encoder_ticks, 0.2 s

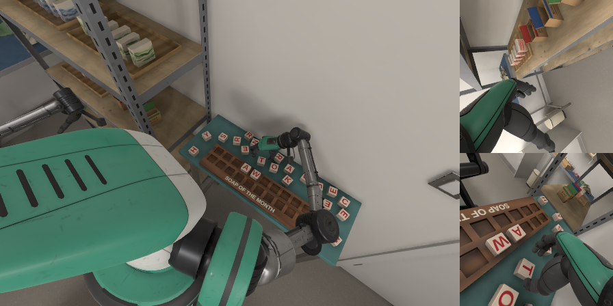R joints 54 45 -50 81 97 -81 -71, 500 -196 59, 1 1 -100, -7 100 1, 52, tips 15 13 125, 24 80 125, 7 81 126, -10 40 66, -21 39 59. L joints 72 116 -67 135 54 -89 23, 266 546 220, -43 57 -70, -90 -35 27, 96, tips 15 12 123, 21 -106 124, 4 -106 125, -13 -107 122, -28 -104 102. Torso joints 307. Base. Camera -17 -186 879, 50 14 -85, 35 -94 5
2663,2564,1482,2966,3153,1128,1236,52,15,13,125,24,80,125,7,81,126,-10,40,66,-21,39,59,2863,3366,1280,3581,2667,1031,2313,96,15,12,123,21,-106,124,4,-106,125,-13,-107,122,-28,-104,102,307,0,0,2048

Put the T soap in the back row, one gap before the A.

2655,2559,1481,2956,3149,1137,1224,53,15,12,125,24,80,125,7,80,126,-10,40,66,-21,39,59,2863,3366,1280,3581,2667,1031,2313,96,15,12,123,21,-106,124,4,-106,125,-13,-107,122,-28,-104,102,307,0,0,2048
